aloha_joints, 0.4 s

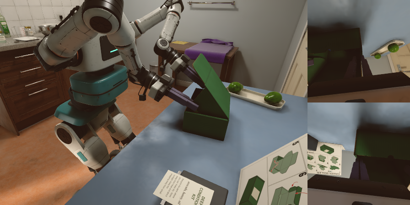R joints 121 12 -135 130 -151 84 141, 529 -88 113, 93 -1 -37, 3 100 4, 2. L joints 126 26 -129 130 -137 70 122, 526 115 122, 82 0 -57, -2 100 -3, 18. Torso joints 258. Base. Camera 611 -674 438, -34 81 -48, 92 39 1
[2.196, 0.452, -2.250, 2.273, -2.388, 1.217, 2.121, 0.14, 2.110, 0.202, -2.355, 2.268, -2.635, 1.466, 2.456, 0.02, 0.258, 0.000, 0.000, 0.000]

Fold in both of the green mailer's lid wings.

[2.247, 0.480, -2.230, 2.332, -2.335, 1.233, 2.101, 0.14, 2.111, 0.204, -2.356, 2.264, -2.628, 1.455, 2.445, 0.03, 0.258, 0.000, 0.000, 0.000]
